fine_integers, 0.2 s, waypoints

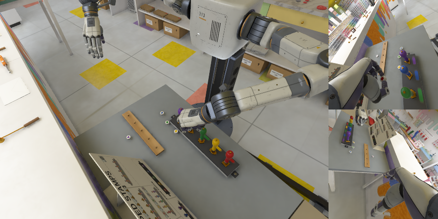R 540 -319 1113, 0 0 -100, 65 76 0, 96, tips 15 -12 123, 21 106 124, 4 106 125, -13 107 122, -28 104 102. L 537 240 996, 0 0 -100, -40 92 0, 6, tips 18 -31 107, 18 -60 108, 6 -45 63, -10 -43 56, -22 -41 51. Base. Camera 885 500 1638, -42 -48 -77, -71 70 -5
53996,-31886,111266,10793,29502,10,9600,1497,-1204,12306,2109,10565,12424,397,10634,12532,-1252,10671,12162,-2813,10438,10222,53734,24031,99618,6411,-30752,24,605,1811,-3142,10680,1804,-6017,10838,627,-4476,6316,-1000,-4325,5568,-2183,-4144,5085,0,0,0

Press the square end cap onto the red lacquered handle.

53995,-31897,111254,10790,29503,-5,9600,1492,-1200,12307,2113,10562,12425,393,10631,12533,-1256,10666,12164,-2816,10434,10224,53099,26897,99592,7740,-30453,26,0,1856,-3502,10493,1902,-5496,10582,628,-4456,6334,-996,-4279,5586,-2127,-4097,5129,-2,16,-1
